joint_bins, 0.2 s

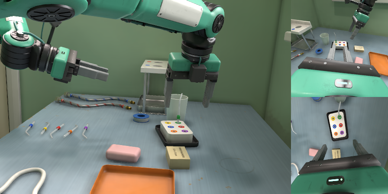R joints 102 31 -114 52 -58 72 -51, 802 -289 125, 11 26 -96, 92 -40 0, 88. L joints 106 4 -117 105 16 -68 -74, 645 -142 177, 90 -35 -26, -40 -90 -16, 26. Torso joints 526. Camera 300 -861 322, 54 81 -24, 84 -54 5

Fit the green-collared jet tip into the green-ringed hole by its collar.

129 129 128 129 128 129 128 205 128 128 128 128 128 128 128 59 128
